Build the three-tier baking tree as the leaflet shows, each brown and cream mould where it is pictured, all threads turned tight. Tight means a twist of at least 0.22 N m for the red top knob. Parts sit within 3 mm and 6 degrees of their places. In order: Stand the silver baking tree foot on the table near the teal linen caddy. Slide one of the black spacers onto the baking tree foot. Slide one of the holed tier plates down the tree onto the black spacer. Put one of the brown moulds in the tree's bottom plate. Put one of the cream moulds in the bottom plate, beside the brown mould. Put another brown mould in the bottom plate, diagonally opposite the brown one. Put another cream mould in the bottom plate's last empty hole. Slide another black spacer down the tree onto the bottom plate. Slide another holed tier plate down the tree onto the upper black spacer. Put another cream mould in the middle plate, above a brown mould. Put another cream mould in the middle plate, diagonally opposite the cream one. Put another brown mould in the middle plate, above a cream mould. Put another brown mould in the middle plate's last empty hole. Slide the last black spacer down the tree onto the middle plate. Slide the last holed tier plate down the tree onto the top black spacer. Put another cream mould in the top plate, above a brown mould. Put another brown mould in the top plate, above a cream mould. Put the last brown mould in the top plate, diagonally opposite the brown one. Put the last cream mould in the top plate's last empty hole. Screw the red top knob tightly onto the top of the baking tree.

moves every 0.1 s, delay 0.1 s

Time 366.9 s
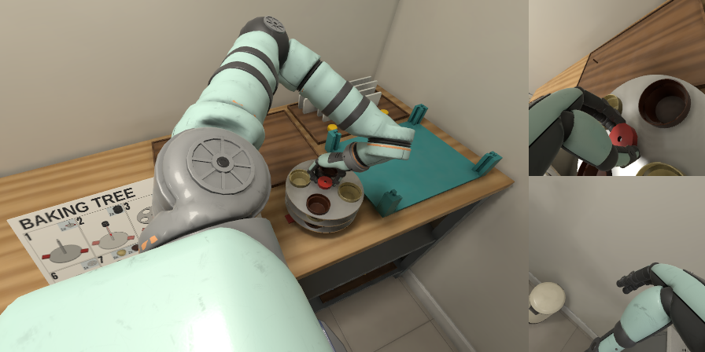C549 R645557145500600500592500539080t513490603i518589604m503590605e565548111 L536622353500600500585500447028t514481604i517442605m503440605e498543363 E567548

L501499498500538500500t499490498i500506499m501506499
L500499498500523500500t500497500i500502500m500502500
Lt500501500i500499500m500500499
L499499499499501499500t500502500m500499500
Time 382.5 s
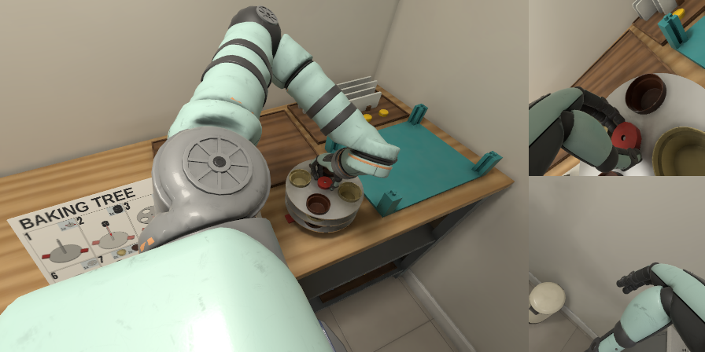C549 R645557145500600500592500539080t513490603i518589604m503590605e565547111 L536622352500600500553500416034t514485605i518439605m503438605e494540363 E567548

Lt500503500i500497500m500497500
Lt500502500
Lt499501500i500498500
hold
hold
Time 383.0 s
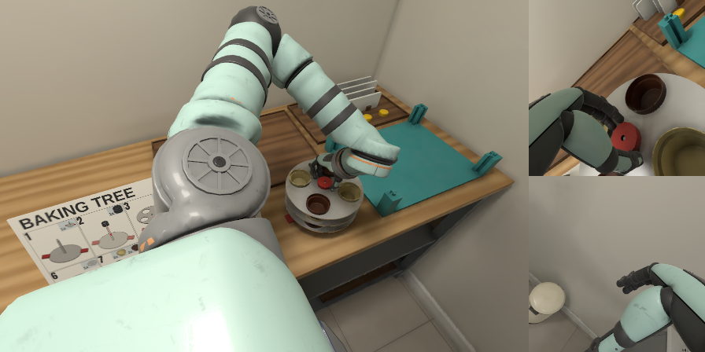C549 R645557145500600500592500539080t513490603i518589604m503590605e565547111 L536622352500600500554500416041t513488605i518435605m503434605e494540363 E567548

L499494500
L499490500500496500500
L499493500500477500500
L498497500500457500500
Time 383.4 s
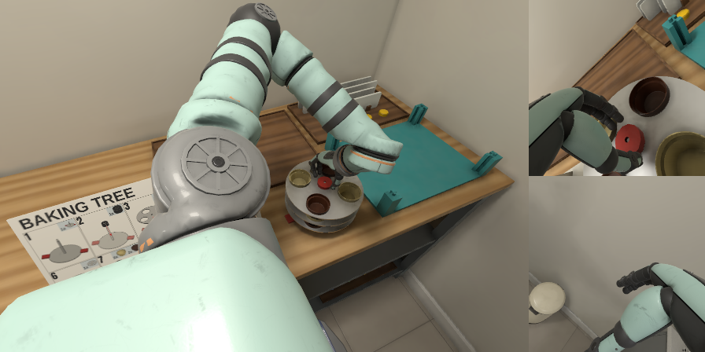C549 R645557145500600500592500539080t513490603i518589604m503590605e565547111 L536620352500600500560500420041t513488605i518434605m503434605e494539363 E567548

L499499500500449500500
L499499501500447500500
L498499501500447500500
L497499500500448499500
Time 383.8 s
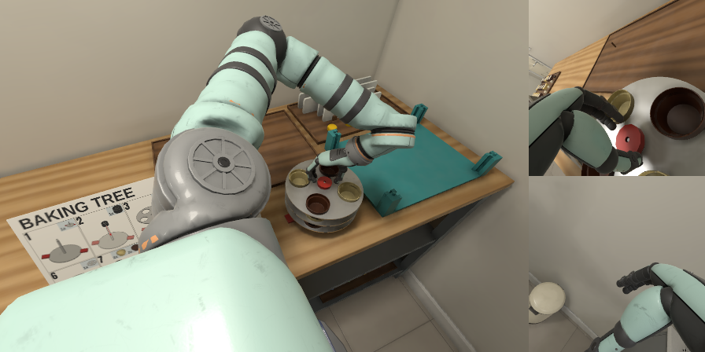C549 R645557145500600500592500539080t513490603i518589604m503590605e564547111 L536619352500600500599500485041t513488605i518434605m503434605e496543363 E567548

L497499500500448499500
L498499500499447500500
L498499500499447500500
L498500500500448499500
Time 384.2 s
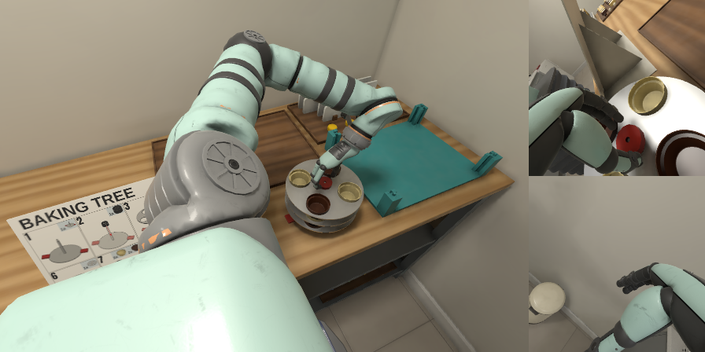C549 R645557145500600500592500539080t513490603i518589604m503590605e565547111 L535619352499600500578501562041t513488605i518434605m503434605e491549364 E567548

L499500500500448499500
L499499500500447499500
L498499500500447499500
L498499499500451499500t500497500i500503500m501503500
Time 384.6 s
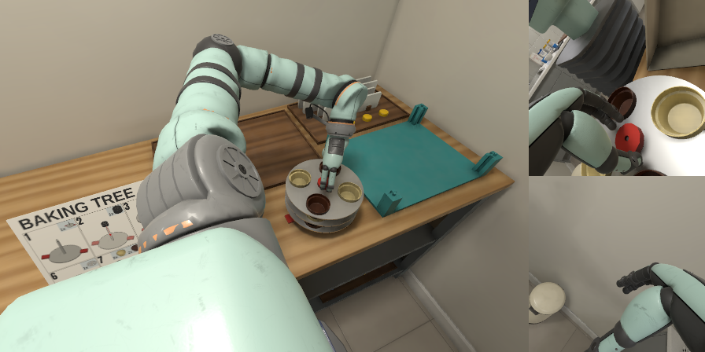C549 R645557145500600500592500539080t513490603i518589604m503590605e565547111 L535620352499600500509500600041t513488605i518434605m503434605e477550363 E567548

L499503499500470499500i500501500m501501500
L500506499500490499500t500493499i500504500m500502500
L500505499t500496500m500503500
Lt500496500i500503500m500502500
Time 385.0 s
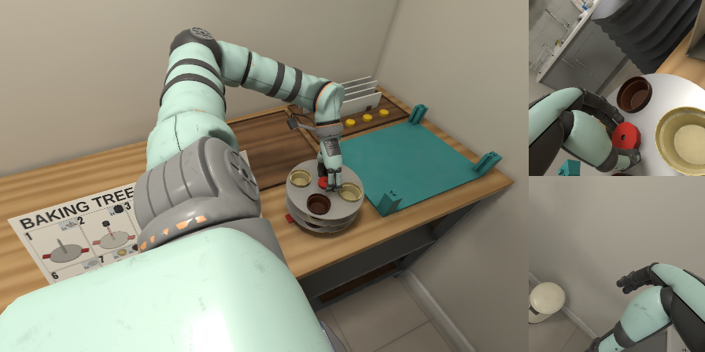C549 R645557145500600500592500539080t513490603i518589604m503590605e565547111 L536621352499600500472500596034t513483604i518437605m504436605e469547362 E567548

Lt500492499i500505499m500503499
L499499500500504499500t500494499i500504500
L499499500500523499500t500494499
L499499500500543500500t500493499
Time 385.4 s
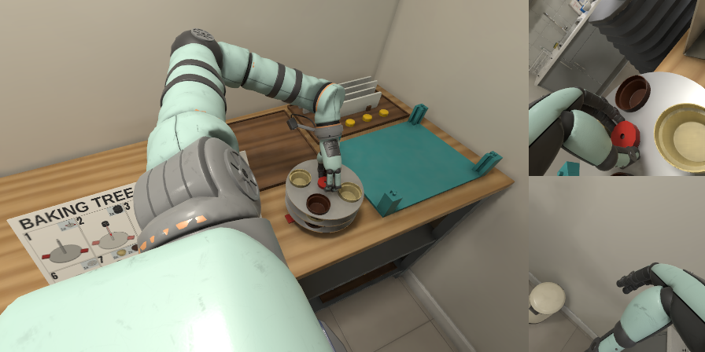C549 R645557145500600500592500539080t513490603i518589604m503590605e565547111 L536622352500600500479500598031t513482604i518438605m503438605e469547362 E567548

L500499500501552501500i500504499
L500499500501554500500t500491499i500506499m500504500
L500499499500554500500t499493499i500505499
L499499499501554501500t499495499i499504499m500503500
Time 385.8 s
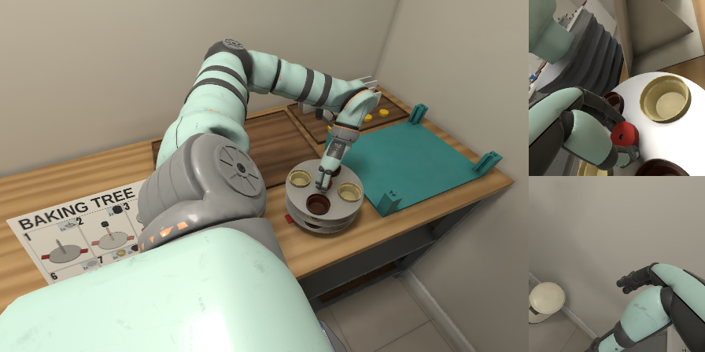C549 R645557145500600500592500539080t513490603i518589604m503590605e565547111 L535622352501600500553500585030t514482605i518439605m503438605e481552364 E567548

L499499499501554501500t498496499i499502500
L499499499501553501500t498497499i500501500m501501500
L499499500501554500500
L499499500500554500500t498497500i500500499
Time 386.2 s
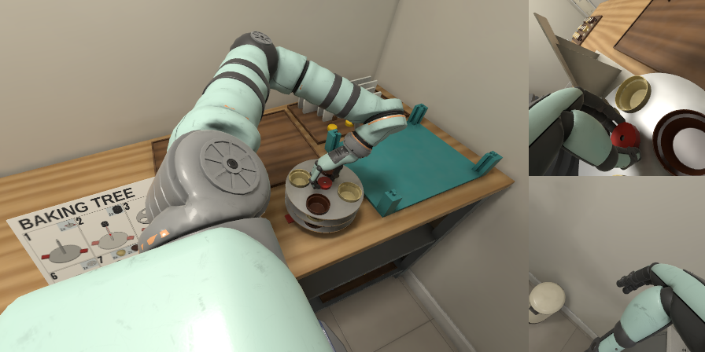C549 R645557145500600500592500539080t513490603i518589604m503590605e565547111 L535622352501600500598499520032t514483605i518440605m503439605e493549363 E567548

L499499500500554501500
L499499500501554501500t498497500
L498499500501554500500t498496499i500501500
L498499500500550500500t499497500
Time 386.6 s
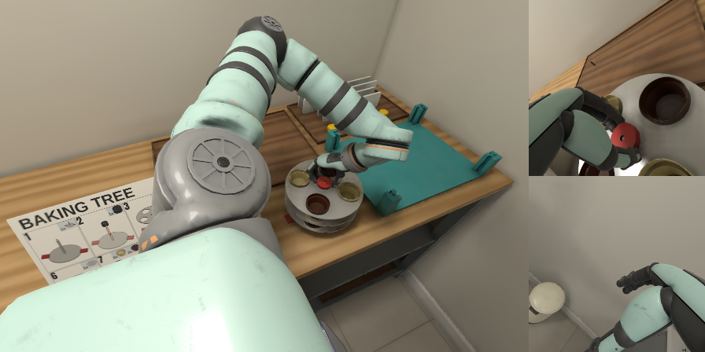C549 R645557145500600500592500539080t513490603i518589604m503590605e564547111 L536622353500600500581500442032t514484605i518439605m504439605e497543363 E567548

L498499499500531500500t500499500i500500501m499500500
L498499500500511500500t500501500i500499500m500499500
Li500498500m500498500
Lt499502500i500498500m500497500
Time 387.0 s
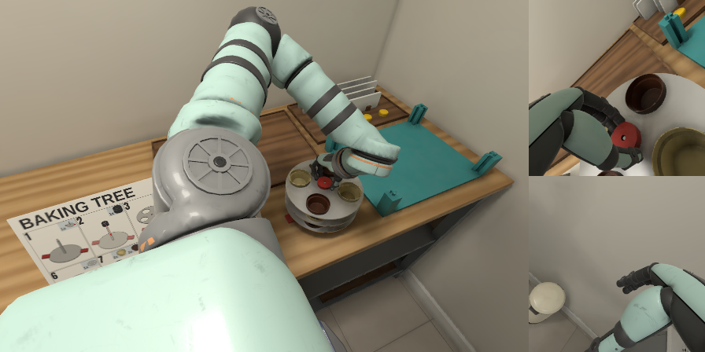C549 R645557145500600500592500539080t513490603i518589604m503590605e565547111 L536622352500600500554500416034t515485605i518439605m504439605e494540363 E567548

Lt499502500i500497500m500497500
Lt499503500m500497500
Li500499500
Lm500498500
Lt499500500i500499500
hold
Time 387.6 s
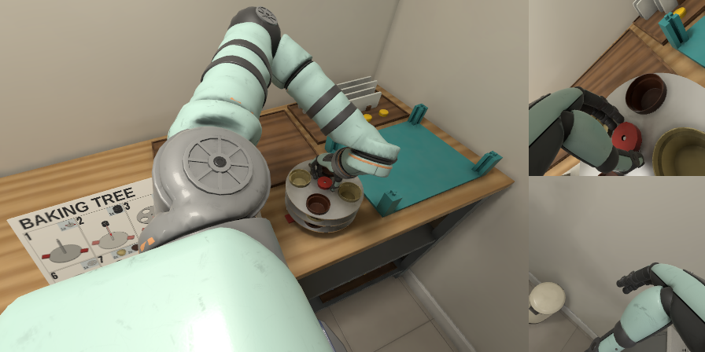C549 R645557145500600500592500539080t513490603i518589604m503590605e565547111 L536622352500600500554500416041t514489605i518436605m504434606e494540363 E567548

hold
L499495500t499499499i500499500
L499491500500497500500
L499493501500478500500
L499497501500457500500
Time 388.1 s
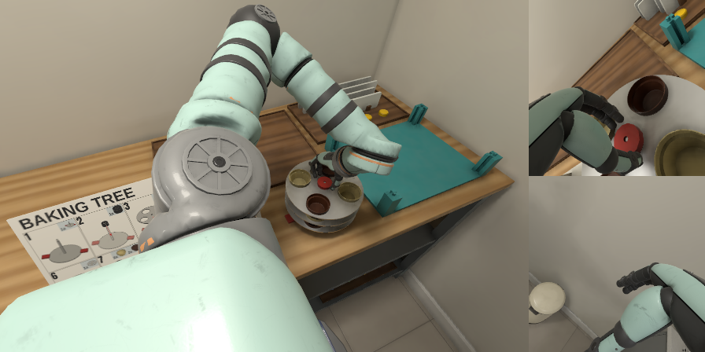C549 R645557145500600500592500539080t513490603i518589604m503590605e565547111 L536620352500600500556500417041t513488604i518434605m504433606e494539363 E567548

L499499500500448500500
L499499500500447500500
L498499500500448500500
L497499500500447500500
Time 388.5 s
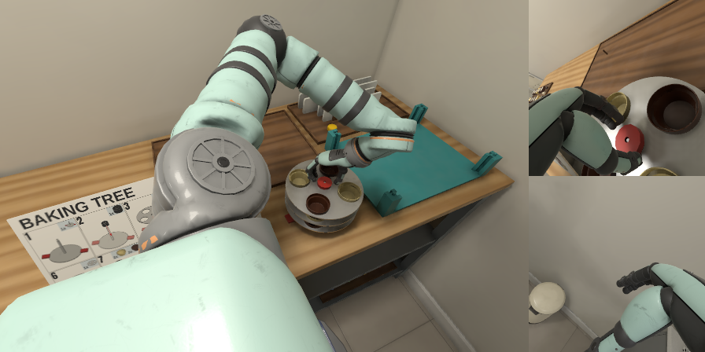C549 R645557145500600500592500539080t513490603i518589604m503590605e565547111 L536620352500600500597500475041t513488604i518434605m504433606e496544363 E567548

L497499500500447500500
L498499500500448499500
L498499500500448499500
L498499501500447499500
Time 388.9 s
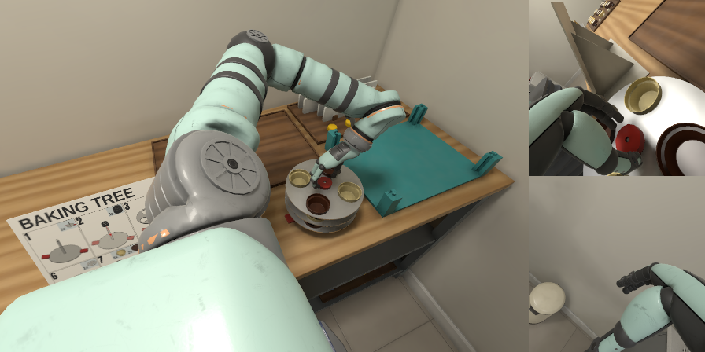C549 R645557145500600500592500539080t513490603i518589604m503590605e565547111 L535620352500600500585500553041t513488604i518434605m504433606e490549364 E567548

L499500500500447499500
L499500500500447499500
L498499500500447499500
L498499499500451499500t500497500i500502500m500503499
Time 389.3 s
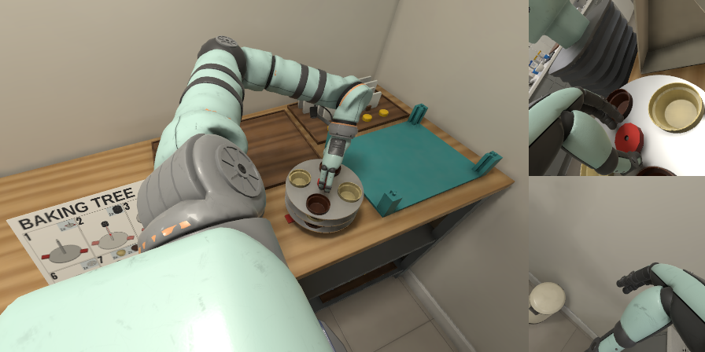C549 R645557145500600500592500539080t513490603i518589604m503590605e565547111 L536620352499600501519500598041t513488604i518434605m504433606e477551363 E567548

L499503499500470499500t500498500i500501500m500501499
L499506499t501493500i500504500m500502500
L500505500500499499500t500496500m500504500
Lt500496500m500502500
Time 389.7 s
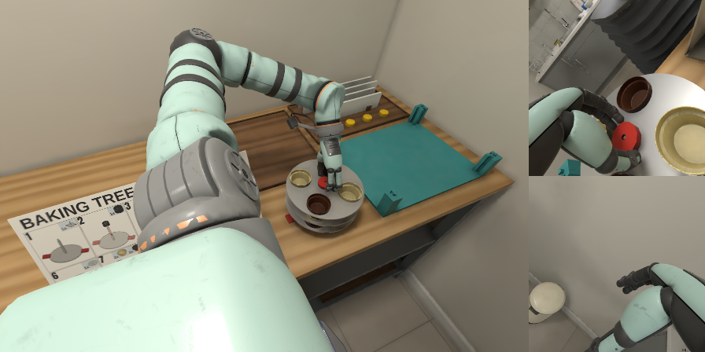C549 R645557145500600500592500539080t513490603i518589604m503590605e565547111 L536621352499600500472500596037t513485604i518436605m504435605e469547362 E567548

Lt500493499i500505499m500503499
L498499500500504499500t501489498i499508499m500503499
L498499500500523499500e516506503
L498499500500543500500t501488497i500509498m500505499
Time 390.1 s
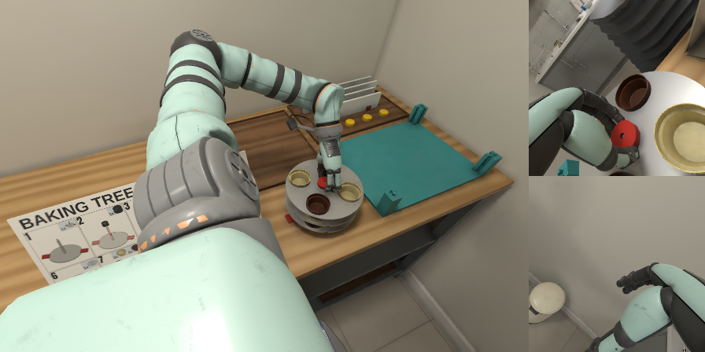C549 R645557145500600500592500539080t513490603i518589604m503590605e565547111 L536622352500600500474500597031t513481604i518438605m504437605e468548362 E567548

L499499500500551501500i500510498
L499499500501553501500
L499499500501554500500t501488498
L499499500500554500500
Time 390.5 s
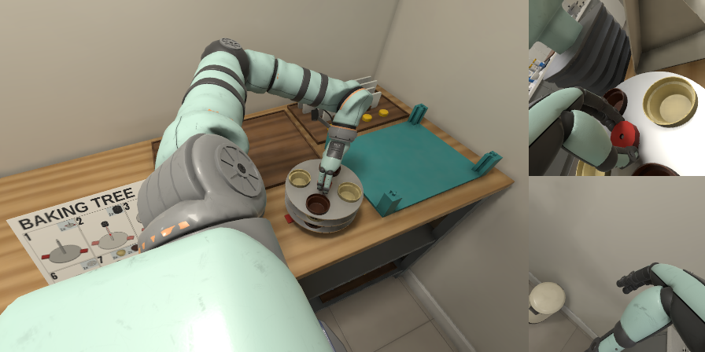C549 R645557145500600500592500539080t513490603i518589604m503590605e564547111 L535622352500600500544500590031t513481604i517438605m503438605e481552364 E567548

L499499500500554500500
L499499500501554500500
L499499501501553501500t501490498i500506499m500503500
L499499501501553501500t501491498i500505499m500502500
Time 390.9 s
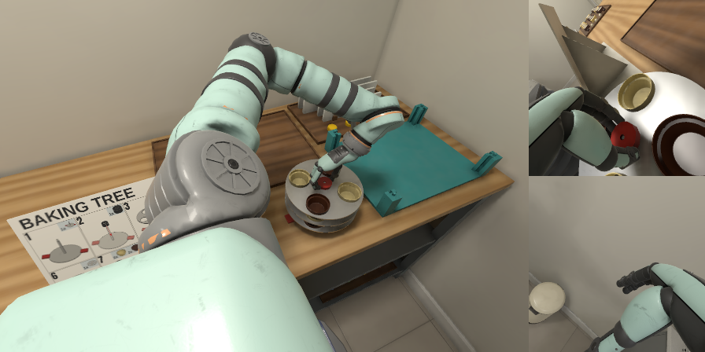C549 R645557145500600500592500539080t513490603i518589604m503590605e565547111 L535622352501600499596499528031t513482604i517439605m503438605e493549364 E567548

L499499500501553500500t500493499i500504500
L498499501500553500500t500494499i500503500m500501500
L498499501500553500500
L499500501500549500500t500496500i500502500
